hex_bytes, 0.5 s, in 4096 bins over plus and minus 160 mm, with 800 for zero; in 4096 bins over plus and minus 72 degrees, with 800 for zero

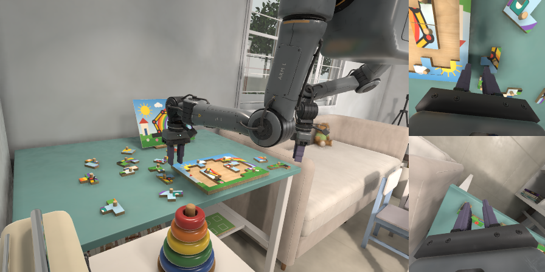R 435 336 949, 0 100 0, -16 0 -99, 28. L -84 341 823, 1 100 0, -84 0 -55, 28. Base. Camera 408, 2 27 96, 100 -8 0

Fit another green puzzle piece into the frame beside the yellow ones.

800800800800800800B4D4D3CF081B7FD8037ABB38800800800
